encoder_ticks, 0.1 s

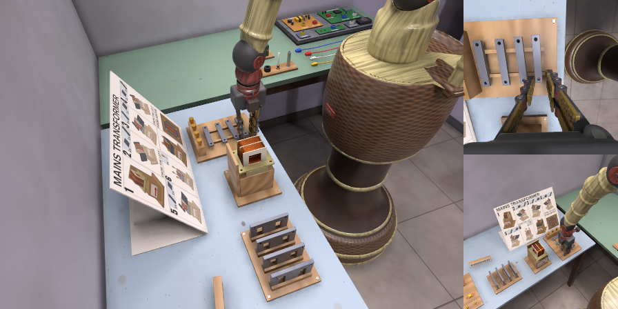R joints -7 23 33 105 -17 19 -73, 504 32 40, 1 -10 -100, -99 -10 0, 25. Torso joints 251. Base. Camera 669 705 680, -11 -67 -73, -97 22 -6
1968,2311,2428,3239,1856,2269,1220,25,251,0,0,2048

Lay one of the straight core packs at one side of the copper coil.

1969,2311,2429,3239,1856,2268,1220,0,251,0,0,2048
